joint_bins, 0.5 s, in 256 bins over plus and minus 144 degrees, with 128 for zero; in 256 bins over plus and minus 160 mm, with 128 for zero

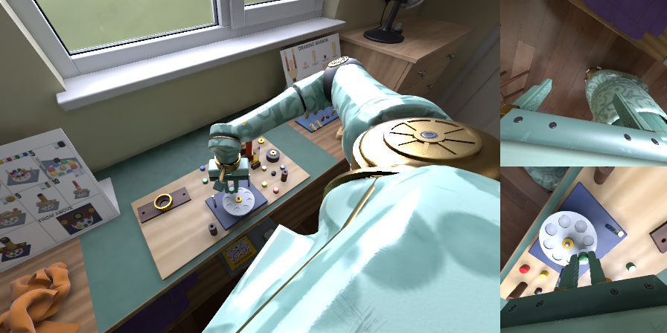R joints 82 65 -103 115 -132 80 -98, 398 -311 794, 0 0 -100, 76 65 0, 19. L joints -19 6 8 122 47 -116 35, 243 297 673, 0 0 -100, 0 -100 0, 110. Torso joints 294. Base. Head -52 49. Camera 131 -62 1326, 40 -52 -76, -79 -61 0

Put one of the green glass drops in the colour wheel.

127 127 128 127 128 127 129 30 128 128 128 128 128 128 128 255 128 128 128 128 128 128
